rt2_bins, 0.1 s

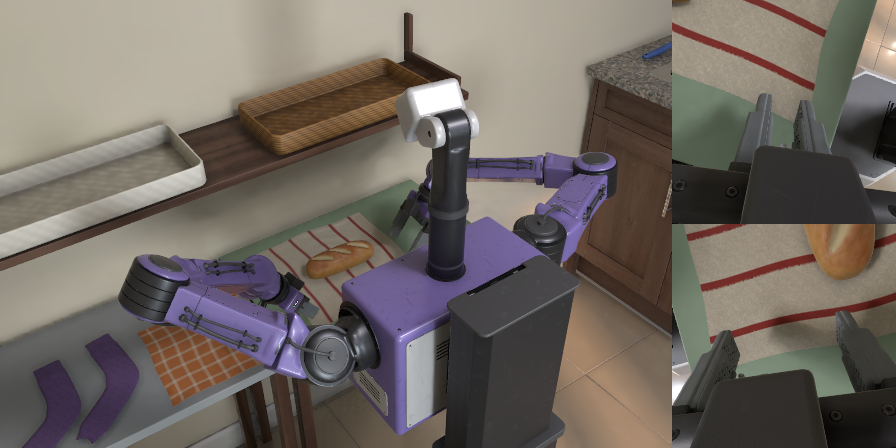R 453 -210 59, 7 53 -84, 99 -12 1, 86. L 396 103 50, 10 -58 -81, -99 -17 0, 22. Base. Camera -653 604 1135, 70 -40 -59, -53 -85 -6

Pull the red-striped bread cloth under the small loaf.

0 119 125 127 130 127 126 22 128 128 128 128 128 128 195 128 128 128
